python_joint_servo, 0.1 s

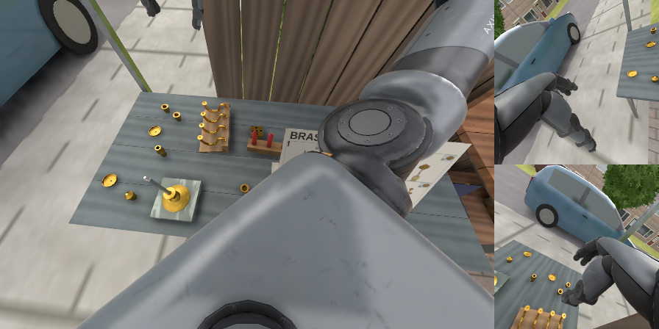R joints 69 103 -39 125 121 -53 8, 505 -185 430, 7 24 -97, 74 63 21, 68, tips 17 5 123, 27 89 125, 6 89 125, -13 40 66. L joints -32 72 75 125 95 -97 13, 346 497 409, 0 0 -100, -100 0 0, 96, tips 17 13 122, 29 -106 123, 6 -107 125, -18 -107 121. Torso joints 597. Base. Head -39 64. Camera 98 -40 590, 34 -27 -90, -63 -78 0
right.servo_j([1.212, 1.791, -0.688, 2.185, 2.115, -0.928, 0.146])
right.gripper.move(0.068)
right.move_thumb(0.017, 0.005, 0.123)
right.move_index(0.027, 0.089, 0.125)
right.move_middle(0.006, 0.089, 0.125)
right.move_ring(-0.013, 0.040, 0.066)
left.servo_j([-0.565, 1.255, 1.312, 2.181, 1.664, -1.692, 0.223])
left.gripper.move(0.096)
left.move_thumb(0.017, 0.013, 0.122)
left.move_index(0.029, -0.106, 0.123)
left.move_middle(0.006, -0.107, 0.125)
left.move_ring(-0.018, -0.107, 0.121)
torso.move(0.597)
base.move(0.000, 0.000, 0.000)
head.move(-0.678, 1.119)

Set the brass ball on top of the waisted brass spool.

right.servo_j([1.113, 1.925, -0.693, 2.135, 2.437, -0.953, -0.238])
right.gripper.move(0.069)
right.move_thumb(0.017, 0.004, 0.123)
right.move_index(0.028, 0.089, 0.125)
left.servo_j([-0.565, 1.256, 1.311, 2.181, 1.663, -1.691, 0.224])
